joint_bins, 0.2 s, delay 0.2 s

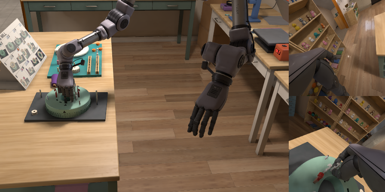R joints 23 13 57 50 -59 -66, 557 -295 89, 5 6 -100, 71 70 8, 0, tips 14 36 124, 21 55 126, 5 45 63, -12 43 55, -28 40 51. L joints 24 25 91 24 -78 0, 592 424 327, 0 0 -100, -100 0 0, 96, tips 15 12 123, 26 -105 124, 5 -106 125, -16 -106 122, -40 -102 103. Torso joints 787. Base. Camera 1349 760 947, -67 -51 -55, -62 78 3

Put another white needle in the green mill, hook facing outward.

128 128 128 128 128 128 22 128 127 128 128 130 127 128 128 132 128 126 133 128 127 131 128 128 128 128 128 128 255 128 128 128 128 128 128 128 128 128 128 128 128 128 128 128 128 128 128 128
